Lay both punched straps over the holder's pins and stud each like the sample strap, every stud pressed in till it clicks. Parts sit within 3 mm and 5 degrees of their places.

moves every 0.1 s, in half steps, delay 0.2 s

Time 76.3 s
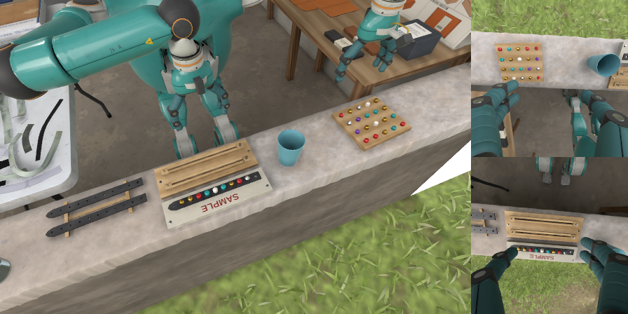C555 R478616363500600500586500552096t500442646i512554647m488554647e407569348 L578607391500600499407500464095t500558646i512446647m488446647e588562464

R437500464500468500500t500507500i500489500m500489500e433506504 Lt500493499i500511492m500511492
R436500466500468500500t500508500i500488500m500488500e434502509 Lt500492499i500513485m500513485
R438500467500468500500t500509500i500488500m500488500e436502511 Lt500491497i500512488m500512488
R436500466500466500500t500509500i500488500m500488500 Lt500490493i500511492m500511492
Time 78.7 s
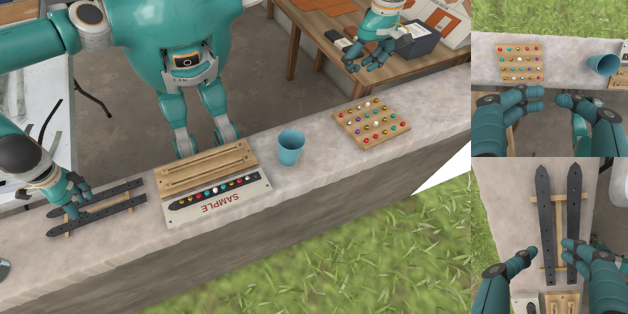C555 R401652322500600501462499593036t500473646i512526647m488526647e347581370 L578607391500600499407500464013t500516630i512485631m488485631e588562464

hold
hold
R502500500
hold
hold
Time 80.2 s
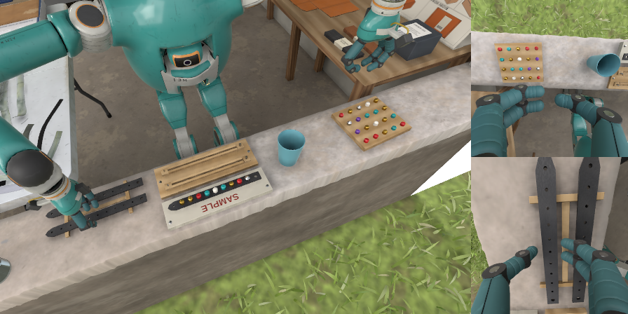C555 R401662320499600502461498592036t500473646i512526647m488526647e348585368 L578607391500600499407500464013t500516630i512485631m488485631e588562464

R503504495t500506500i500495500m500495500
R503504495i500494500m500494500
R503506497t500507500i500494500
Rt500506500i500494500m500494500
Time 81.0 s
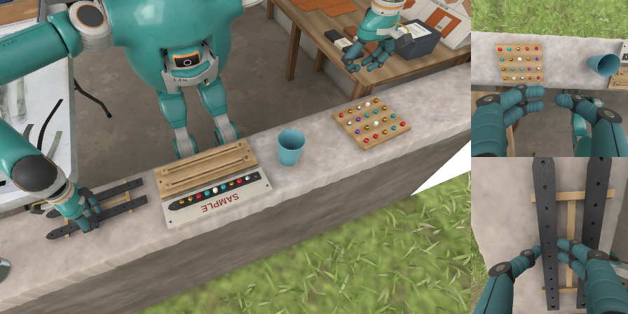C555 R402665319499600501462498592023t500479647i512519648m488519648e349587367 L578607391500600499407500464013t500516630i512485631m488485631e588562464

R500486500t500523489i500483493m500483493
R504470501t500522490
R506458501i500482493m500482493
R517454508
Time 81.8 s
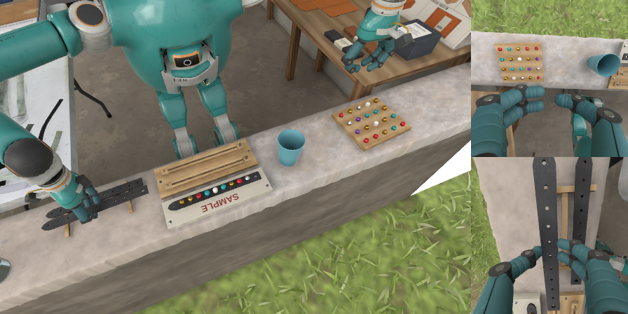C555 R407653322499600501462498592020t500482645i512519647m488519646e349584367 L578607391500600499407500464013t500516630i512485631m488485631e588562464

R591500542
R595500543
R596500544
R596500544502502499500
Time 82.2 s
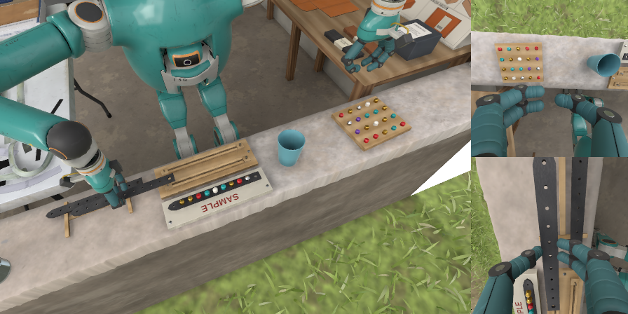C555 R426652330499600501462498593020t500482645i512519647m488519646e357586360 L578607391500600499407500464013t500516630i512485631m488485631e588562464

R596500544e574514464
R595500543
R596498546
R593500543
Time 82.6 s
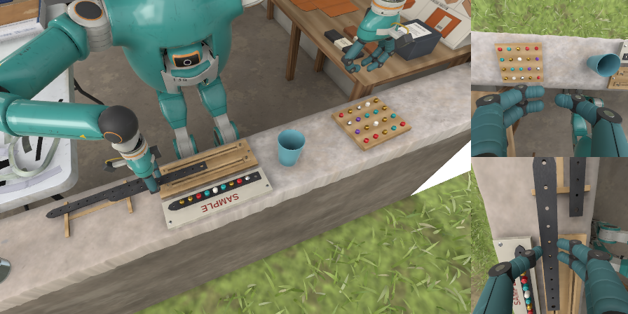C555 R447652340499600502463498593020t500482645i512519647m488519646e372590352 L578607390500600499407500464013t500516630i512485631m488485631e588562464

R587502539
R574506534500502500500
R557512526
R539520518
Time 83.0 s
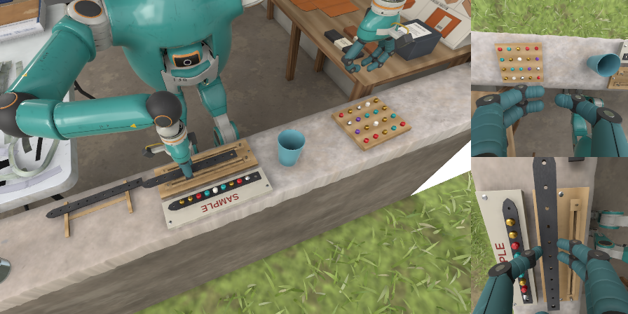C555 R467652349499600502463498593020t500482645i512519647m488519646e391594347 L578607391500600499407500464013t500516630i512485631m488485631e588562464

R522522511e523506499
R509518504
R504510501
R500506500
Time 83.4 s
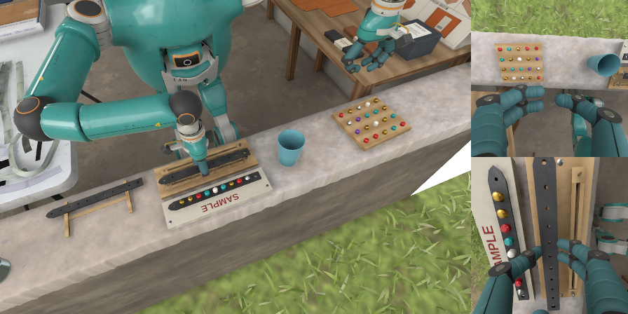C555 R475656353499600502464498593020t500482645i512519647m488519646e401596346 L578607391500600499407500464013t500516630i512485631m488485631e588562464

hold
hold
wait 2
R500504498
R502508499
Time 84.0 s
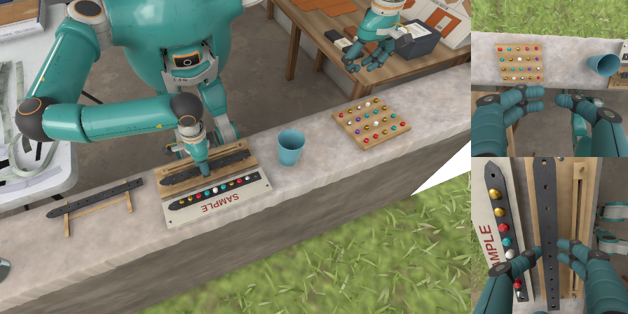C555 R475657353499600502464498593020t500482645i512519647m488519646e401597346 L578607391500600499407500464013t500516630i512485631m488485631e588562464

R502510499
R500510498
R500510500
R500508500
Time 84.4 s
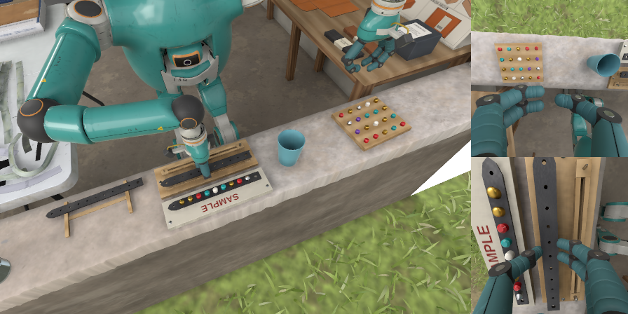C555 R475659352499600502464498593020t500482645i512519647m488519646e402598346 L578607391500600499407500464013t500516630i512485631m488485631e588562464

R500508500
R500508500
R500510500
R500508500
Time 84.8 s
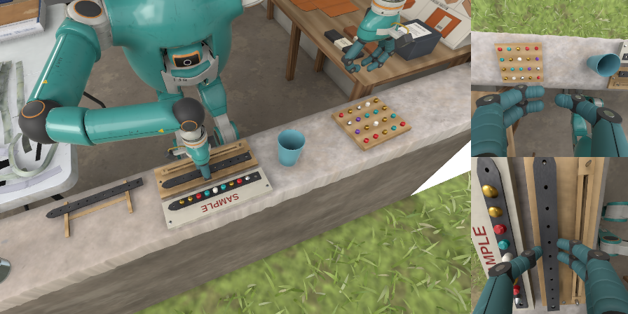C555 R475661352499600502464498593020t500482645i512519647m488519646e402599346 L578607391500600499407500464013t500516630i512485631m488485631e588562464

R500506500
R500504500
hold
hold
hold
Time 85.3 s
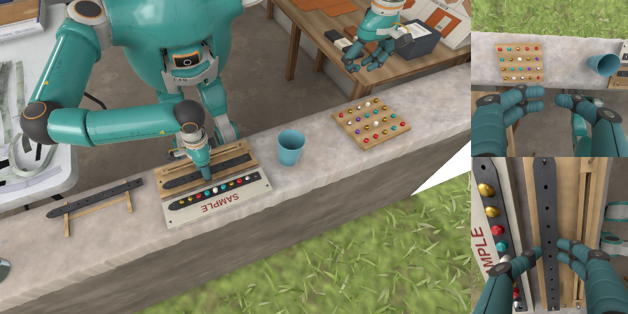C555 R475662352499600502464498593020t500482645i512519647m488519646e402600346 L578607391500600499407500464013t500516630i512485631m488485631e588562464

R500500500
R500494500
R500484500
R502476500
R504480501t500520491
R504486501501502502500
hold
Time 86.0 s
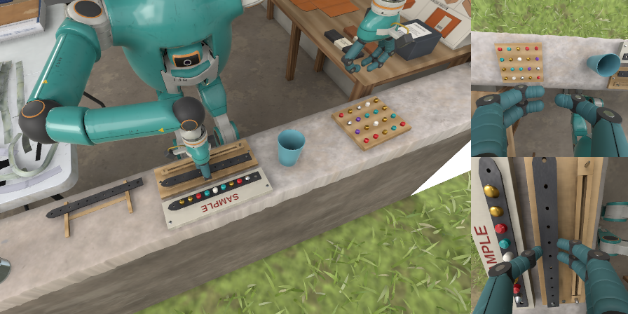C555 R476659352499600502464498593020t500482645i512519647m488519646e402598346 L578607391500600499407500464013t500516630i512485631m488485631e588562464

R502498500500500500500
hold
hold
hold
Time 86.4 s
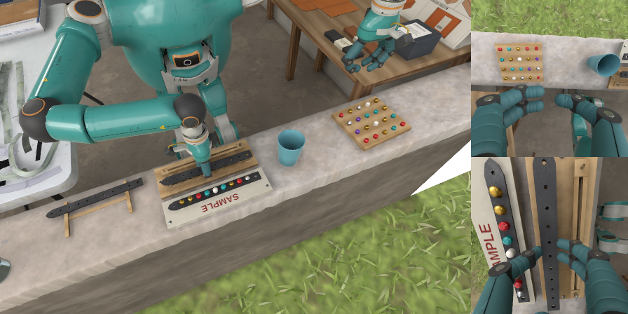C555 R476658352498600503465497594020t500482645i512519647m488519646e403597346 L578607391500600499407500464013t500516630i512485631m488485631e588562464

R498504500
R496508499502500499500
R496510499
R498510500
R500508500
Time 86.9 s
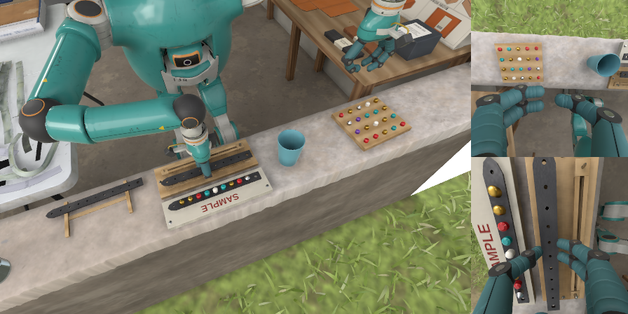C555 R476658352499600503465497593020t500482645i512519647m488519646e402598346 L578607391500600499407500464013t500516630i512485631m488485631e588562464

R500508500
R500508500
R500510500
R500510500
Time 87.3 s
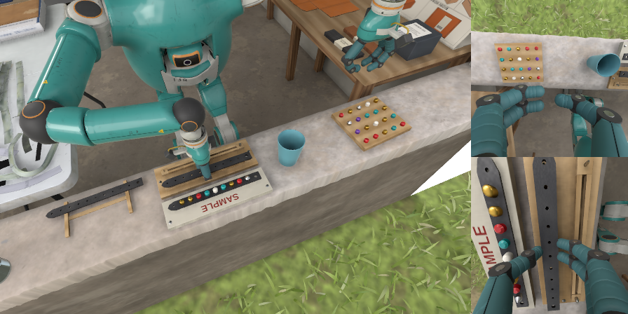C555 R476660352499600503465496593020t500482645i512519647m488519646e402599346 L578607391500600499407500464013t500516630i512485631m488485631e588562464

R500508500
R500506500
hold
hold
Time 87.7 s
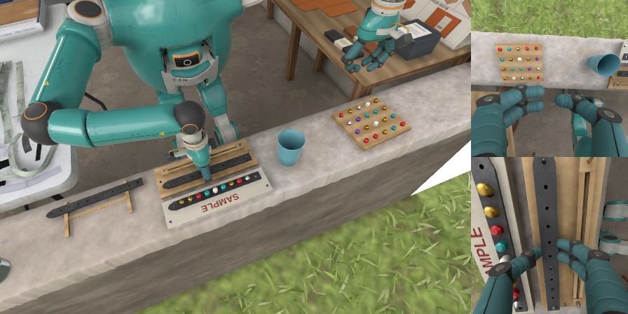C555 R475662352499600503465496593020t500482645i512519647m488519646e402600346 L578607391500600499407500464013t500516630i512485631m488485631e588562464

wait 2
Rt500510497i500490497m500491497
Rt500501500i500499500m500499500
Rt500498500i500501500m500501500
Rt500497500i500502500m500502500
Rt500496500i500503500m500503500
Rt500494500i500504499m500504499
R500504500t500493501m500503500
Rt500493501i500502500m500501500
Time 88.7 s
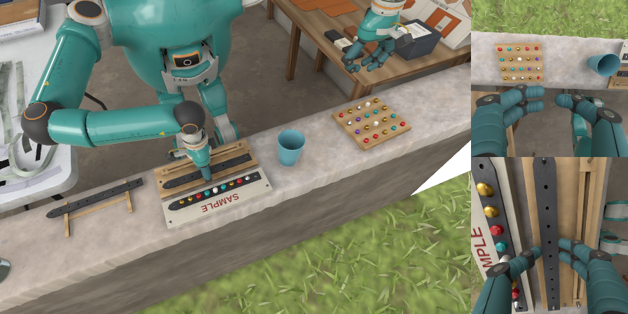C555 R476662352499600503465497593025t500480645i512522647m488522647e402600346 L578607391500600499407500464013t500516630i512485631m488485631e588562464

R500500500t500493501
R500494500
R498482500t500496501i500501500m500502500
R496466499t500500501
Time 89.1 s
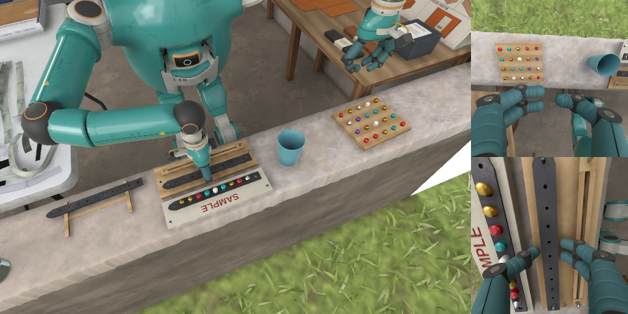C555 R476662352499600503465497593033t500475645i512525647m488524647e402600346 L578607391500600499407500464013t500516630i512485631m488485631e588562464

R486458497t500501500
R471458493500498500500
R451466488
R428480483e428476507
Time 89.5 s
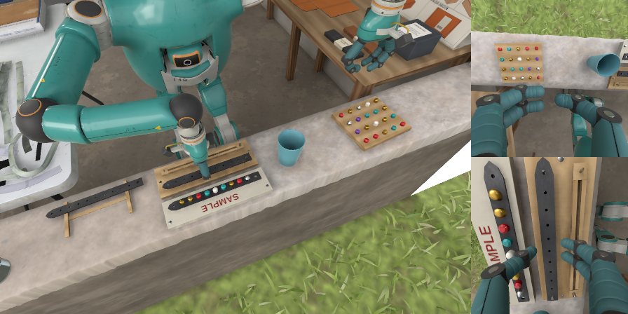C555 R474656352499600503465497593037t500472646i512526647m488526647e400597346 L578607391500600499407500464013t500516630i512485631m488485631e588562464

R412490479
R405496477
R401500476
R400502478500498500500
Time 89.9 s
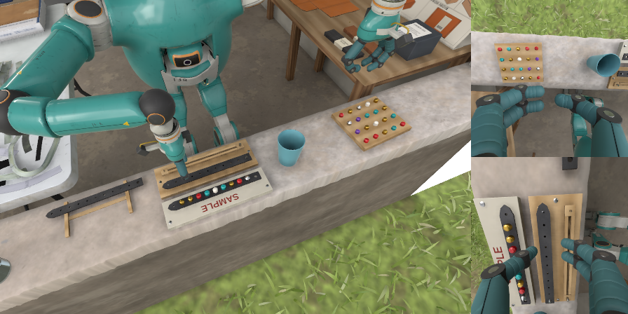C555 R459651349499600503464497593037t500472646i512526647m488526647e385592348 L578607391500600499407500464013t500516630i512485631m488485631e588562464

R400500478
R403500477
R401500476498500501500e424468550
R401500476e431460555
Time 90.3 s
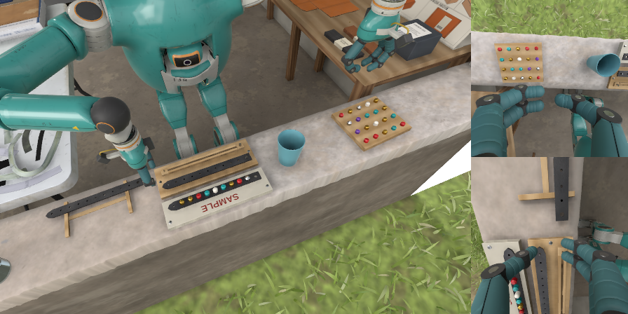C555 R437651344500600503463497593037t500472646i512526647m488526647e364589356 L578607391500600499407500464013t500516630i512485631m488485631e588562464

R401500476500498500500
R403500477500498500500
R411504479
R422508481
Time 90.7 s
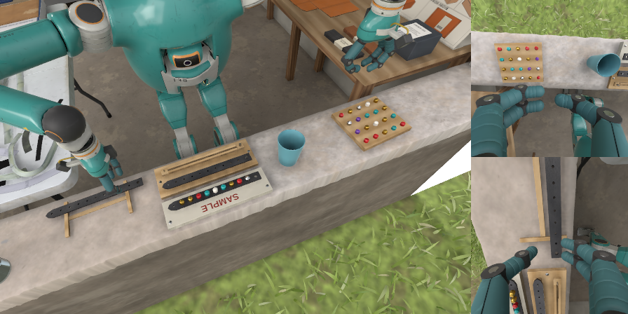C555 R415651339500600502462498593037t500472646i512526647m488526647e348581368 L578607391500600499407500464013t500516630i512485631m488485631e588563464

R442514486
R463520491
R481520495
R494514499
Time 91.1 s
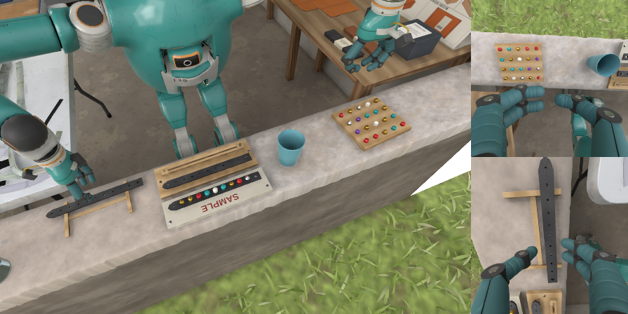C555 R398652335500600502462498592037t500472646i512526647m488526647e341576377 L578607391500600499407500464013t500516630i512485631m488485631e588563464

hold
R500502500
hold
hold
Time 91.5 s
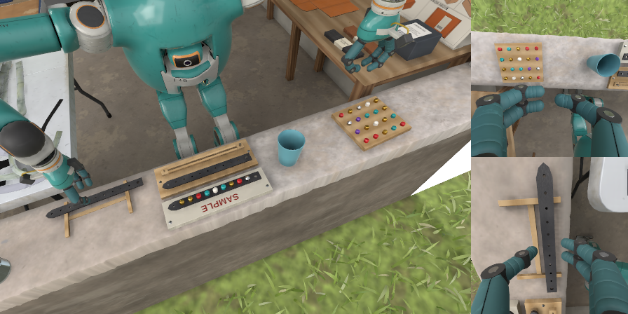C555 R395655334499600502462498592037t500472646i512526647m488526647e340576378 L578607391500600499407500464013t500516630i512485631m488485631e588563464

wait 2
R500508500
R500516500
R500522500
R500524500
R498524500
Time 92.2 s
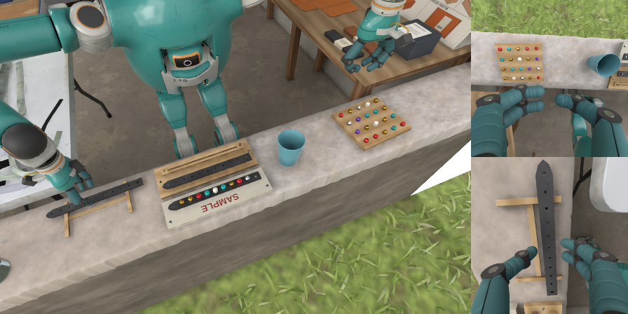C555 R395658334499600502462498592037t500472646i512526647m488526647e340577378 L578607391500600499407500464013t500516630i512485631m488485631e588563464

R498522501
R500518502
R500512502
R499508504
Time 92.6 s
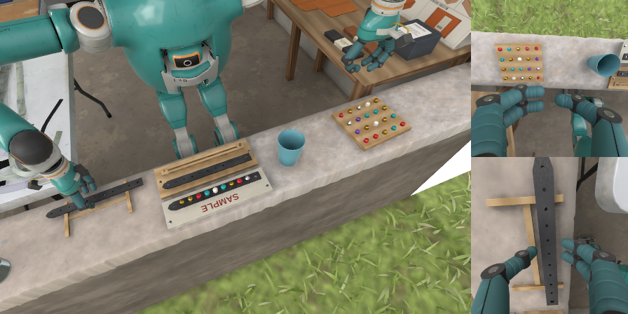C555 R395663334499600502462498592037t500472646i512526647m488526647e341579377 L578607391500600499407500464013t500516630i512485631m488485631e588563464

R499504506t500504500i500496500m500496500
R499506506t500505500i500495500m500495500
R497506505t500505500i500495500m500495500
Rt500505500i500495500m500495500
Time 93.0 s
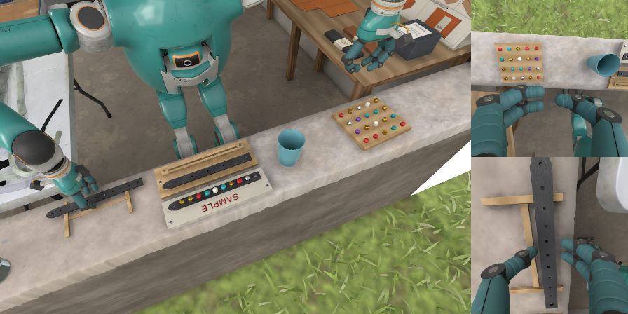C555 R395664335499600501462499592034t500473646i512524647m488525647e341579377 L578607391500600499407500464013t500516630i512485631m488485631e588563464

Rt500505500i500495500m500495500
Rt500505500i500495500m500495500
Rt500506500i500495500m500495500
R500496500t500504499i500497499m500497499
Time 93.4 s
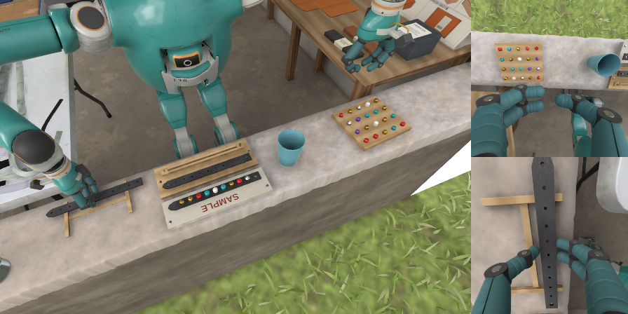C555 R395664335499600501462499592024t500477646i512518647m488519647e340579377 L578607391500600499407500464013t500516630i512485631m488485631e588563464

R502486500t500512496i500492497m500492497
R502470500t500520491i500486494m500486494
R506458501t500522490i500484493m500484493
R519456507t500522490i500483493m500483493
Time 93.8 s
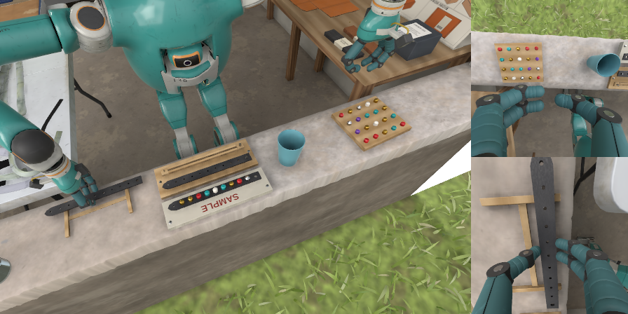C555 R395663335499600502462498592021t500479646i512517647m488517647e340579377 L578607391500600499407500464013t500516630i512485631m488485631e588563464

R534458512t500521491
R553472521
R571484529
R584494535e538520454
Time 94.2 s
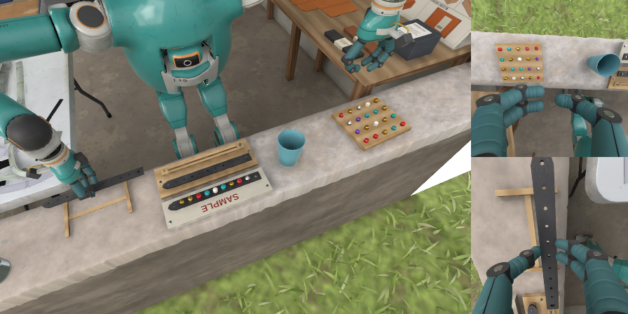C555 R400653337499600502462498593020t500480645i512517646m488517646e341577378 L578607391500600499407500464013t500516630i512485631m488485631e588563464

R594498535
R598500538500502500500
R597500540
R597500540
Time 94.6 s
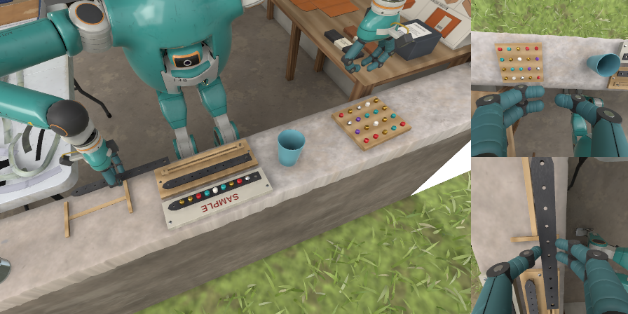C555 R420652345499600502462498593020t500480645i512517646m488517646e348581368 L578607391500600499407500464013t500516630i512485631m488485631e588563464

R598500538
R598500538500502500500
R597500540
R596500537e601516467
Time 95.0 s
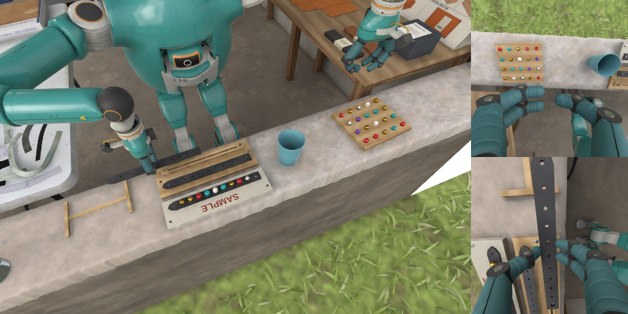C555 R442652353499600502463498593020t500480645i512517646m488517646e365589355 L578607391500600499407500464013t500516630i512485631m488485631e588563464

R590502536
R577508531498500500500
R560514525
R539518516
